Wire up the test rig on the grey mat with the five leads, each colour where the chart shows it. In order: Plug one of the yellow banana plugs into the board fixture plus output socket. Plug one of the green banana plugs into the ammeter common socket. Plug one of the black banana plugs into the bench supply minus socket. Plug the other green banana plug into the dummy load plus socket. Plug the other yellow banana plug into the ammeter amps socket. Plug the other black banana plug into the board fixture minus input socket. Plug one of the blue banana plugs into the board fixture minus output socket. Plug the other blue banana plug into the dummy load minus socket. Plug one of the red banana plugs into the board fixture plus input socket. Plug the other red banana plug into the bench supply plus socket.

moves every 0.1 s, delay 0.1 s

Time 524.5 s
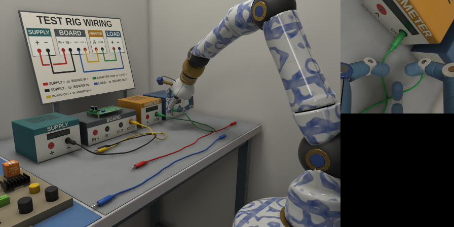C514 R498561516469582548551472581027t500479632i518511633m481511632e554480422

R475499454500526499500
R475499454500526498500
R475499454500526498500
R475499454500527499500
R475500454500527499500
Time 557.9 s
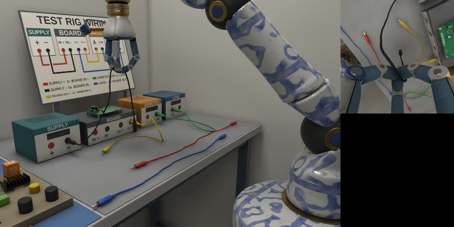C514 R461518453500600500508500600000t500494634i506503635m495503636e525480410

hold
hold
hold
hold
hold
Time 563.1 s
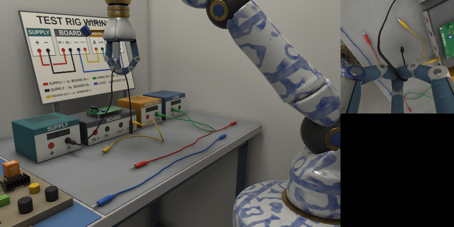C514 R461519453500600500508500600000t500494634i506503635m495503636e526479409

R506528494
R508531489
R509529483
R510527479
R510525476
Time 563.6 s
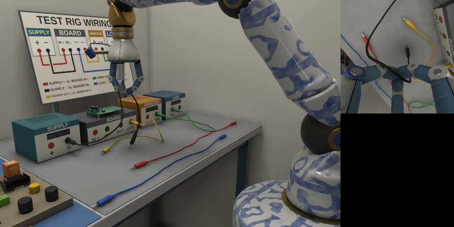C514 R465534449500600500508500600000t500494634i506503635m495503636e531474403

R510524476
R510525476
R510525476
R508525476
R507525476
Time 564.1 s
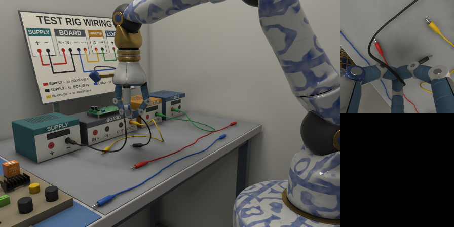C514 R470548436500600500508500600000t500494634i506503635m495503635e538469396

R506526475
R505525475
R505526475e500500489
R505526476
R505526476
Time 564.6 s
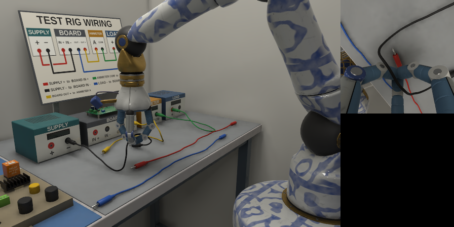C514 R473561423500600500508500600000t500494634i506503635m495503635e540468391

R505525476
R504522478
R503518482
R503513488
R502508493
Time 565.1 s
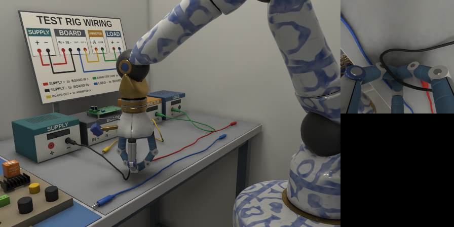C514 R475574411500600500508500600000t500494634i506503635m495503635e539468387

R501503497
R500501499
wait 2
Rt500511492
Rt500503495i493496492m507495491
Rt500488498i508505497m492504496
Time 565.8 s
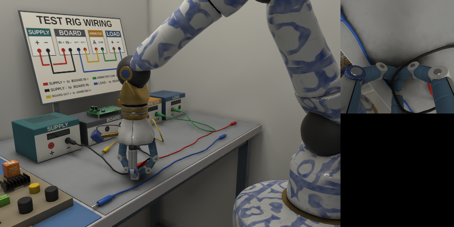C514 R475576409500600500508500600000t500494634i506503635m495503635e539469387

Rt500479499i518511498m481510497
Rt500479500i518511499m481511499
Rt500487501i514508501
hold
Rt500499500
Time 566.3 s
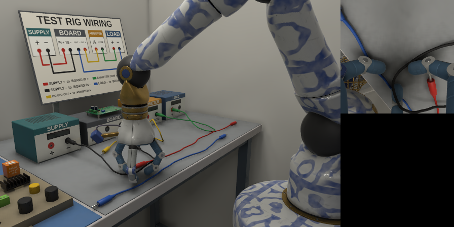C514 R475576409500600500508500600039t500472633i524514632m477513632e539469387

hold
hold
R501497500
R501494499
R502488499
R502484498
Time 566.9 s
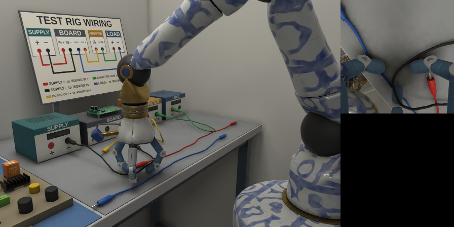C514 R475575409500600500508500600042t500471633i525514633m475514633e539468387

R502481498
R502482498
R502484499
R502488499
hold
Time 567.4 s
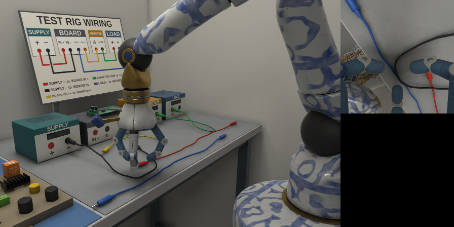C514 R476566408500600500508500600042t500471633i525514633m475514633e545466387

hold
R500500500
hold
Rt500504500i497499500m502499500
R499499502t500506500i496498500m504498500
R498497505t500506500i496498500
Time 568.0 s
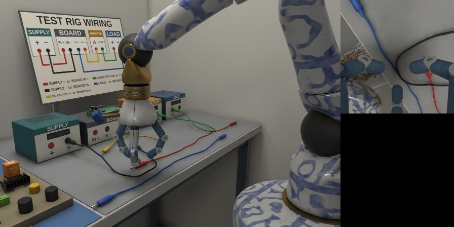C514 R477565408500600500508500600039t500473633i524514633m476514632e546465388

R497497512501497501500t500504500i496497500m504498500
R495498518502492503500t500498500i499499500m501500500
R492499524503485505500t500500498i496498498m503498498
R490499528504480507500t500500499i498499500m502499500
R490499531504477509500i498499499m502499499
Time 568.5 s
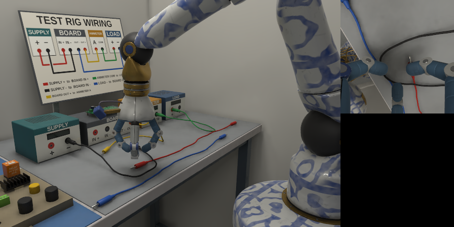C514 R474564417495600503492497600030t500477632i519511632m480512632e545466390

R491499531503477509500t500504499i495497498m505497498
R491499530502477509500t500500501i499500500m500500501
R490500531501477510500t500502499i496498498m504498498
R490500531500477510500t500500502i502501502m499501502
R490500531500477510500t500500501
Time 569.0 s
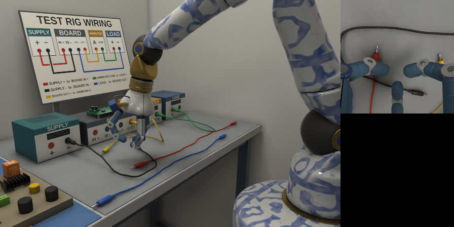C514 R468563433477597500454489588023t500479632i516509631m483510631e545465397

R489500531499477510500m498501502
R490500531498476509500
R489501531497476509500e487512527
R488502529497476509500
R487504527496477509500
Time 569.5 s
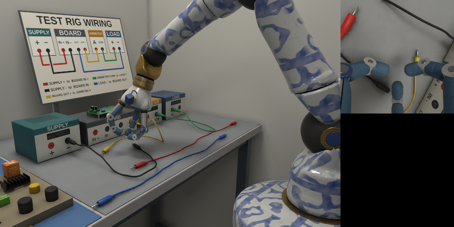C514 R462564448465592485424481562026t500479633i518510633m482511633e541469410

R487505526495477509500
R487507520494477509500
R487508513494478508500
R490507507495483506500
R494505503497488504500
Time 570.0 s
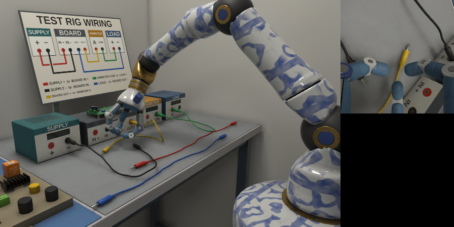C514 R455567458463585461408474529026t500479633i518510633m482511633e532482428

hold
hold
R500500500500500500500
R500500500
hold
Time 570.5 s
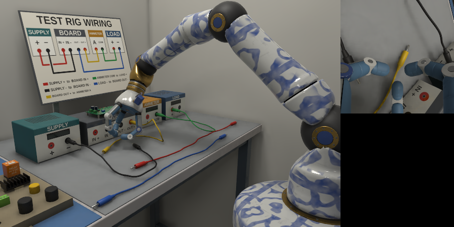C514 R454568458465583457407472523026t500479633i518510633m482511633e530486432

hold
R497502499500499500500
R494506499500498500500
R490511498500496500500
R488515496500495500500
R489515495500495500500
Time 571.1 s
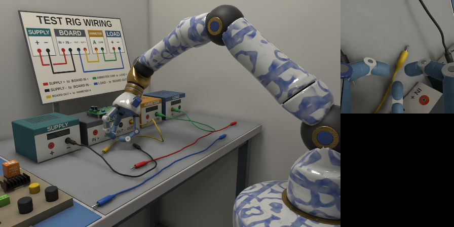C514 R452570458466583456406472520026t500479633i518510633m482511633e528489433

R493512495500497500500
R496508496
R498505498
hold
R500501500
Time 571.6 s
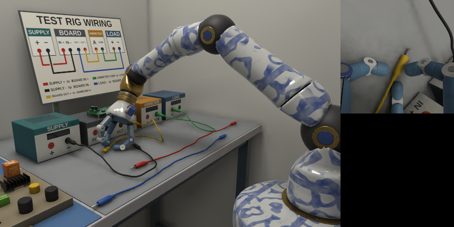C514 R448575456468583454405472515026t500479633i518510633m482511633e524494435

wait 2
Rt500506500i495497500m504497500
R501502500
R501503500m504497500
R500503500t500504500i495497500m504497500
R499503500t500504500i495497500m504497500
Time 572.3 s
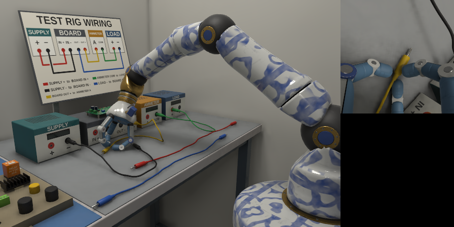C514 R449576456469583454405472515017t500484633i514508633m485509633e524493435

Rt500504500i495497500m504497500
Rt500504500i499500500m505497500
Rt500504500m500500499
Rt500500499i499500500m501499499
Rt500503498i494497497m505496496
